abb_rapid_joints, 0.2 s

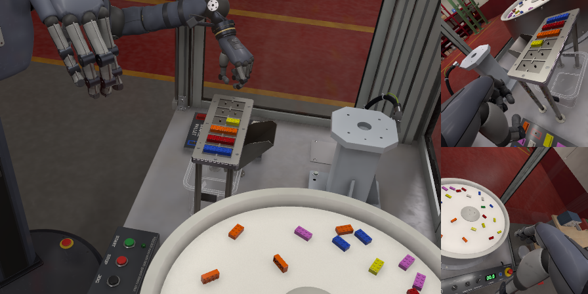R joints 118 10 -80 65 -102 94 -126, 610 -10 1380, 0 0 -100, 100 0 0, 96, tips 15 -12 123, 21 106 124, 4 106 125, -13 107 122, -28 104 102. L joints -31 36 60 100 79 -77 -36, 297 587 960, 10 -13 -99, -99 3 -11, 11, tips 17 -29 106, 18 -65 108, 6 -43 74, -10 -40 66, -21 -39 59. Torso joints 783. Base. Camera 1146 -297 1721, -55 56 -62, 68 73 6
T_ROB_R: MoveAbsJ [118.1,10.2,-79.7,65.1,-101.6,94.1,-126.3], vmax, fine, tool0;
T_ROB_R: g_MoveTo 96.0;
T_ROB_R: Set_thumb [14.9,-12.0,123.1];
T_ROB_R: Set_index [21.1,105.6,124.2];
T_ROB_R: Set_middle [4.0,106.3,125.3];
T_ROB_R: Set_ring [-12.5,106.7,121.6];
T_ROB_R: Set_little [-28.1,104.3,102.2];
T_ROB_L: MoveAbsJ [-31.3,36.4,60.3,99.9,79.5,-77.1,-36.3], vmax, fine, tool0;
T_ROB_L: g_MoveTo 10.6;
T_ROB_L: Set_thumb [17.2,-28.7,106.3];
T_ROB_L: Set_index [17.8,-65.2,107.9];
T_ROB_L: Set_middle [6.3,-43.3,74.3];
T_ROB_L: Set_ring [-9.6,-40.1,66.4];
T_ROB_L: Set_little [-21.4,-39.2,59.4];
Set_torso [782.5];
Set_base [0.0,0.0,0.0];

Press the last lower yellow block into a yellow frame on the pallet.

T_ROB_R: MoveAbsJ [118.1,10.1,-79.7,65.0,-101.6,94.1,-126.3], vmax, fine, tool0;
T_ROB_L: MoveAbsJ [-30.0,41.4,59.4,101.3,83.6,-81.3,-38.1], vmax, fine, tool0;
T_ROB_L: g_MoveTo 10.7;
T_ROB_L: Set_thumb [16.8,-28.1,106.3];
T_ROB_L: Set_index [18.0,-65.5,107.6];
T_ROB_L: Set_middle [6.3,-44.0,74.4];
T_ROB_L: Set_ring [-9.6,-40.1,66.6];
T_ROB_L: Set_little [-21.3,-39.3,59.2];
Set_base [0.0,0.1,0.0];
